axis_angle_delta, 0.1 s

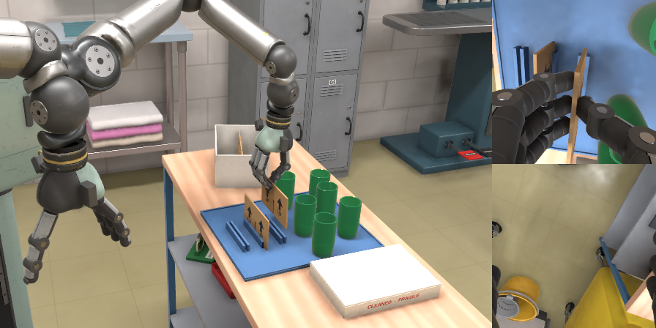R 409 -36 1052, 0 0 -100, 0 100 0, 126, tips 0 -75 145, 23 74 147, 0 74 147, -23 74 147. L 266 611 878, -5 -10 -99, 43 89 -11, 0, tips 0 9 144, 23 -6 146, 0 -7 146, -23 -7 146. Base. Camera 1080 -439 1569, -58 69 -44, 75 66 3

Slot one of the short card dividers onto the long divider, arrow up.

right position: 0.0 0.0 0.0; rotation: 0.69 -0.73 -0.05 0.1
left position: -2.5 1.7 3.9; rotation: 0.01 0.04 1.00 4.4; thumb: 0.0 -2.4 -1.5; index: 0.0 1.4 -0.6; middle: 0.0 1.3 -0.6; ring: 0.0 1.3 -0.6
base: 0.0 0.0 0.0
